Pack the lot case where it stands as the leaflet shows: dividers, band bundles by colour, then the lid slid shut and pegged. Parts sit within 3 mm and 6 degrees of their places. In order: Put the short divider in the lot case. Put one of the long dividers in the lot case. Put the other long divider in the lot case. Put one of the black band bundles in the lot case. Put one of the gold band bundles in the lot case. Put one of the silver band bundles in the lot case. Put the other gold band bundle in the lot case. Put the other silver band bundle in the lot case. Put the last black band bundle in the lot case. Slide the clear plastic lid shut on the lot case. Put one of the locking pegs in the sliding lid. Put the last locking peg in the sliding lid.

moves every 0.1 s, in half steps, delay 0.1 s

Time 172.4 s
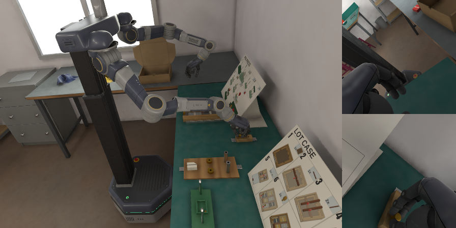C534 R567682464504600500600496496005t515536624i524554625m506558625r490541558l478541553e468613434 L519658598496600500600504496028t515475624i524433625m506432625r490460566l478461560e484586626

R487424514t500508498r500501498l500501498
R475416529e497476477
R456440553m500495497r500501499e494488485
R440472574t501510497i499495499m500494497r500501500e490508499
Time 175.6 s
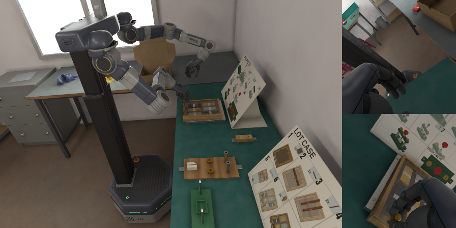C534 R499678550504600501600496496004t514536624i524553625m506557625r490543556l478542551e469629471 L518658598496600500600504496028t515475624i524433625m506432625r490460566l478461560e484586626

hold
hold
hold
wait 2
R498500496
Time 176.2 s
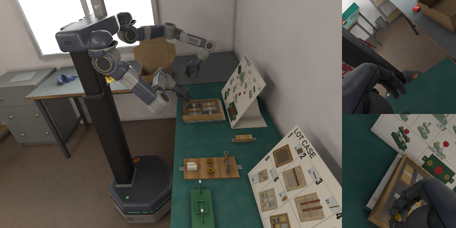C534 R499678550504600501600496496004t514536624i524553625m506557625r490543556l478542551e469630471 L518658598496600500600504496028t515475624i524433625m506432625r490460566l478461560e484586626

hold
hold
R499498498
hold
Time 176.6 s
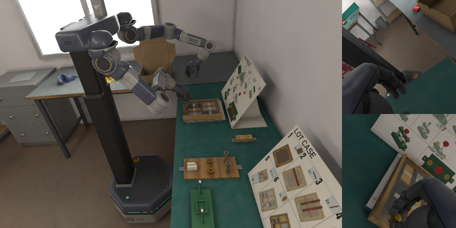C534 R499678550504600501600496496004t514536624i524553625m506557625r490543556l478542551e469630471 L518658598496600500600504496028t515475624i524433625m506432625r490460566l478461560e484586626

R499500498
R499508498
R499514498t501513495m500492496
R498514496
